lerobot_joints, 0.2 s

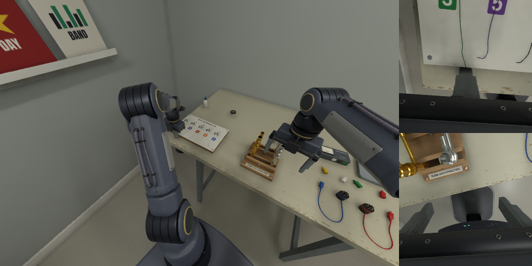R joints -42 37 -2 69 -14 88 42, 443 43 1055, 0 0 -100, 0 -100 0, 110. L joints 35 21 -12 87 -11 59 -32, 359 552 873, 0 0 -100, 17 -99 0, 0. Torso joints 437. Camera 32 58 1455, 53 49 -69, 68 -73 0
{"right_j1.pos": -41.5, "right_j2.pos": 36.6, "right_j3.pos": -1.6, "right_j4.pos": 68.6, "right_j5.pos": -14.2, "right_j6.pos": 88.1, "right_j7.pos": 42.3, "right_grip.pos": 100, "left_j1.pos": 35.3, "left_j2.pos": 20.9, "left_j3.pos": -11.9, "left_j4.pos": 86.9, "left_j5.pos": -11.5, "left_j6.pos": 58.5, "left_j7.pos": -31.6, "left_grip.pos": 0, "t1.pos": 437.4}

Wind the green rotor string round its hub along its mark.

{"right_j1.pos": -41.5, "right_j2.pos": 36.6, "right_j3.pos": -1.6, "right_j4.pos": 68.6, "right_j5.pos": -14.2, "right_j6.pos": 88.1, "right_j7.pos": 42.3, "right_grip.pos": 100, "left_j1.pos": 34.7, "left_j2.pos": 19.7, "left_j3.pos": -11.8, "left_j4.pos": 85.9, "left_j5.pos": -11.7, "left_j6.pos": 60.8, "left_j7.pos": -31.3, "left_grip.pos": 3, "t1.pos": 437.4}
